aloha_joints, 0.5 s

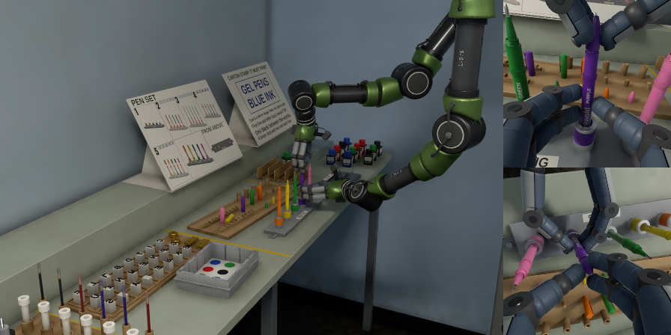R joints -35 29 62 -23 -106 -56, 543 77 993, 3 21 -98, 4 98 21, 0, tips 0 -10 145, 12 9 147, -12 6 146. L joints -17 -8 62 -43 36 130, 530 79 924, 98 -1 -17, -1 -100 0, 7, tips 0 12 146, 12 -12 146, -12 -11 146. Torso joints 831. Base. Camera -95 1711 1545, 42 -85 -30, -90 -44 0
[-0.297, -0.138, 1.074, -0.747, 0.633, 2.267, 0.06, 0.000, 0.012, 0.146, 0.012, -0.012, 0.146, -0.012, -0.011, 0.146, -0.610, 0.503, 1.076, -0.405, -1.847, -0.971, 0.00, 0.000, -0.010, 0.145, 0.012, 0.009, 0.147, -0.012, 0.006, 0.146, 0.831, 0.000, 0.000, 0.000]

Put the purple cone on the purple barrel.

[-0.297, -0.139, 1.073, -0.747, 0.634, 2.267, 0.00, 0.000, 0.009, 0.144, 0.012, -0.009, 0.145, -0.012, -0.008, 0.145, -0.577, 0.429, 1.192, 0.117, -1.969, 0.323, 0.00, 0.000, -0.008, 0.144, 0.012, 0.004, 0.145, -0.012, 0.006, 0.146, 0.831, 0.000, 0.000, 0.000]
